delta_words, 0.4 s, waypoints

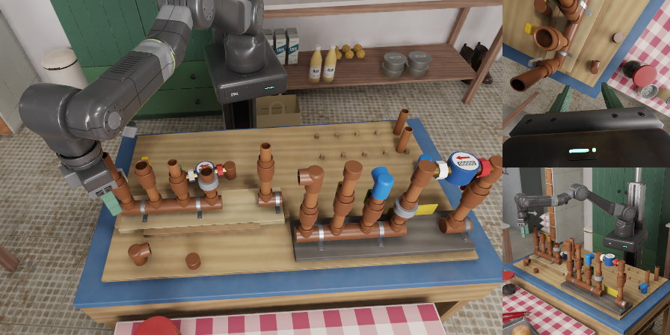R -304 538 402, 0 100 1, 59 0 -80, 57. Base. Camera 763, -3 75 66, 100 3 0

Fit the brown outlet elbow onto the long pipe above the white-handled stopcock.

R right 10 down 95 near 29 tipnear 1 cw 16 B500500500
